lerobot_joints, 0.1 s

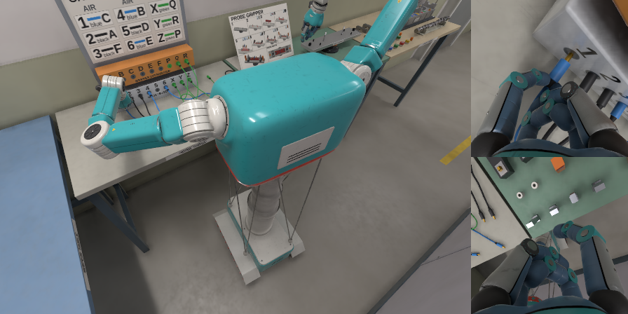R joints -17 134 21 108 -50 65 3, 403 -398 1116, 18 7 -98, -92 -34 -20, 0, tips 0 18 95, 15 0 123, 0 -16 67, -15 0 123. L joints 36 65 -30 87 -122 64 26, 577 473 898, 53 3 -85, 85 5 53, 0, tips 0 -18 95, 8 0 121, 0 16 67, -9 0 121. Torso joints 447. Base. Camera -427 401 1597, 55 -29 -78, -45 -89 1
{"right_j1.pos": -16.5, "right_j2.pos": 133.8, "right_j3.pos": 21.3, "right_j4.pos": 107.8, "right_j5.pos": -50.2, "right_j6.pos": 65.3, "right_j7.pos": 3.0, "right_grip.pos": 0, "right_thumb_x.pos": 0.0, "right_thumb_y.pos": 17.9, "right_thumb_z.pos": 95.3, "right_index_x.pos": 15.4, "right_index_y.pos": 0.0, "right_index_z.pos": 123.0, "right_middle_x.pos": 0.0, "right_middle_y.pos": -16.1, "right_middle_z.pos": 66.7, "right_ring_x.pos": -15.4, "right_ring_y.pos": 0.0, "right_ring_z.pos": 123.0, "left_j1.pos": 35.8, "left_j2.pos": 64.9, "left_j3.pos": -30.4, "left_j4.pos": 87.5, "left_j5.pos": -121.7, "left_j6.pos": 63.9, "left_j7.pos": 26.4, "left_grip.pos": 0, "left_thumb_x.pos": 0.0, "left_thumb_y.pos": -18.1, "left_thumb_z.pos": 95.3, "left_index_x.pos": 8.1, "left_index_y.pos": 0.0, "left_index_z.pos": 121.2, "left_middle_x.pos": 0.0, "left_middle_y.pos": 16.0, "left_middle_z.pos": 66.8, "left_ring_x.pos": -8.7, "left_ring_y.pos": 0.0, "left_ring_z.pos": 121.4, "t1.pos": 446.8, "forward.pos": 0.0, "left.pos": 0.0, "turn_left.pos": 0.0}

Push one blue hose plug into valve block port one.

{"right_j1.pos": -16.6, "right_j2.pos": 133.9, "right_j3.pos": 21.4, "right_j4.pos": 107.8, "right_j5.pos": -50.2, "right_j6.pos": 65.3, "right_j7.pos": 3.0, "right_grip.pos": 0, "right_thumb_x.pos": 0.0, "right_thumb_y.pos": 23.4, "right_thumb_z.pos": 84.5, "right_index_x.pos": 15.3, "right_index_y.pos": 0.0, "right_index_z.pos": 123.0, "right_middle_x.pos": 0.0, "right_middle_y.pos": -16.0, "right_middle_z.pos": 75.4, "right_ring_x.pos": -15.3, "right_ring_y.pos": 0.0, "right_ring_z.pos": 123.0, "left_j1.pos": 36.7, "left_j2.pos": 64.3, "left_j3.pos": -30.7, "left_j4.pos": 86.3, "left_j5.pos": -121.7, "left_j6.pos": 64.0, "left_j7.pos": 25.9, "left_grip.pos": 0, "left_thumb_x.pos": 0.0, "left_thumb_y.pos": -23.8, "left_thumb_z.pos": 84.8, "left_index_x.pos": -4.1, "left_index_y.pos": 0.0, "left_index_z.pos": 114.0, "left_middle_x.pos": 0.0, "left_middle_y.pos": 16.6, "left_middle_z.pos": 75.9, "left_ring_x.pos": 5.2, "left_ring_y.pos": 0.0, "left_ring_z.pos": 112.5, "t1.pos": 446.8, "forward.pos": 0.1, "left.pos": 0.0, "turn_left.pos": 0.0}
